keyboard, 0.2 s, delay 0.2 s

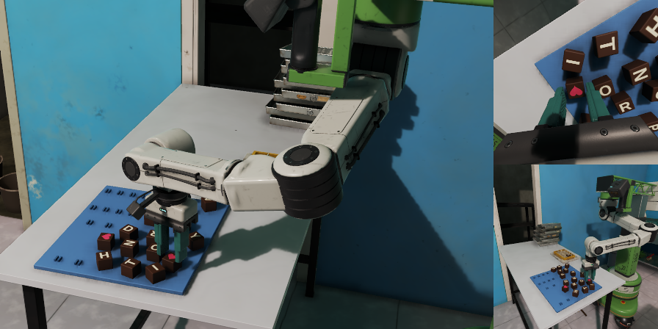R -122 759 1121, 0 100 0, -85 0 52, 35. Base. Camera 811, 2 45 90, 100 -4 0

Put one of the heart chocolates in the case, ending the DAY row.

> f2
